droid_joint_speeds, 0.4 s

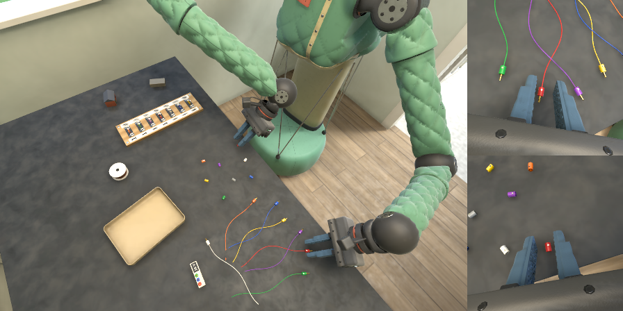R joints 98 8 -112 117 -124 93 131, 632 133 37, 61 -19 -77, -29 -96 0, 22. L joints 12 49 6 106 -106 81 -29, 740 515 37, 48 -44 -76, -67 -74 0, 22. Torso joints 578. Camera 998 452 742, -37 -35 -86, -72 70 3

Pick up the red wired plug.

[-0.03, 0.00, -0.07, -0.03, -0.07, -0.08, -0.02, 0.80, -0.01, -0.03, -0.04, -0.05, -0.02, -0.04, -0.06, 0.83, -0.001]
